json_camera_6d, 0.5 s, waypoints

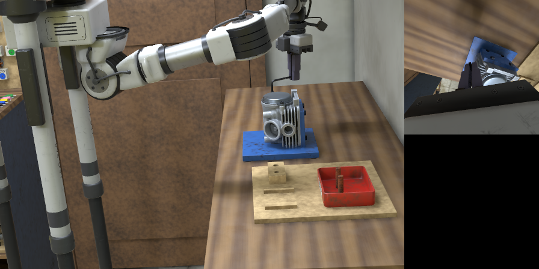R 259 -166 1894, 5 95 32, 48 26 -84, 4. Base. Camera 657, -8 -94 -32
{"arm": {"position": [0.259, -0.166, 1.894], "rotation": [0.874, -0.198, 0.444, 0.483, 0.257, -0.837], "gripper": 0.004}, "base": [0.000, 0.000, 0.000]}

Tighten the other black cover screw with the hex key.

{"arm": {"position": [0.264, -0.162, 1.884], "rotation": [0.940, -0.152, 0.307, 0.338, 0.278, -0.899], "gripper": 0.001}, "base": [0.000, 0.000, 0.000]}
